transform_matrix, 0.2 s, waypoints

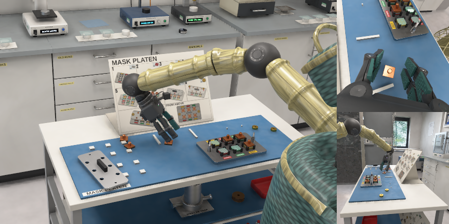R 807 13 60, -37 -52 -77, -81 59 0, 54. Camera -551 823 963, 77 -45 -46, -48 -88 6
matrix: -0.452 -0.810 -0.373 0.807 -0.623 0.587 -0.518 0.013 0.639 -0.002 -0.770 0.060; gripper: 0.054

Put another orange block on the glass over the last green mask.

matrix: -0.452 -0.810 -0.374 0.808 -0.622 0.586 -0.518 0.013 0.639 -0.002 -0.769 0.045; gripper: 0.039
